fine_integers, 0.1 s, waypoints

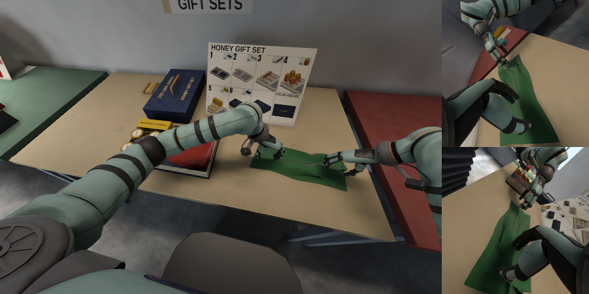R 460 -294 53, -3 -1 -100, 32 95 -2, 46, tips 13 10 104, 17 68 105, 4 69 105. L 466 -66 53, -1 2 -100, -20 98 2, 45, tips 13 -10 104, 18 -68 105, 4 -69 105. Base. Camera 163 17 511, 56 16 -81, 22 -97 -4
46019,-29358,5342,-5100,-30767,287,4574,1258,1024,10413,1741,6832,10545,365,6884,10549,46631,-6620,5317,3127,-31133,-283,4545,1280,-1035,10422,1760,-6800,10491,352,-6881,10542,0,0,0

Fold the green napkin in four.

44963,-29067,4857,-1931,-31303,-25,4512,1265,1004,10413,1737,6853,10546,369,6891,10544,45382,-6511,4913,-66,-31373,-6,4484,1287,-1014,10422,1756,-6822,10492,355,-6888,10538,8,-97,-1
